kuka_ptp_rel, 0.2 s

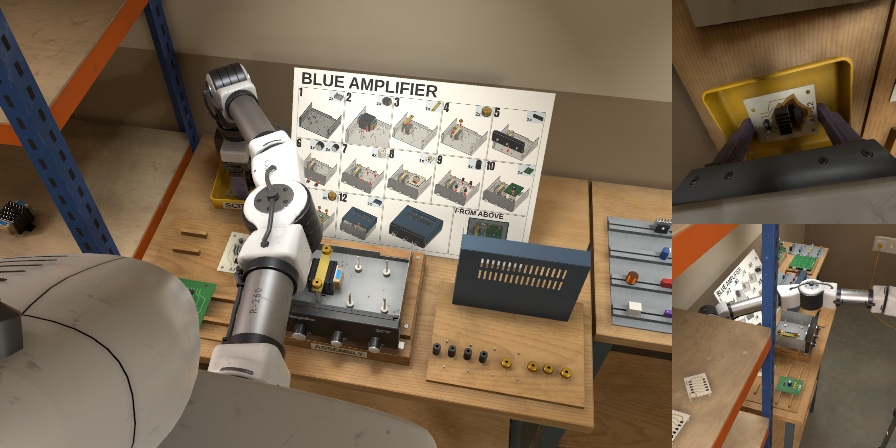R joints 1 88 -100 38 -83 82 -60, 909 211 16, 0 0 -100, -99 -11 0, 87. Torso joints 676. Base. Camera 75 -190 961, 61 17 -77, 21 -98 -4

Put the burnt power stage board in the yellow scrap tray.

PTP_REL {A1 -0.06, A2 -0.03, A3 0.02, A4 -0.14, A5 0.03, A6 0.06, A7 -0.05}
GRIP(102.1)
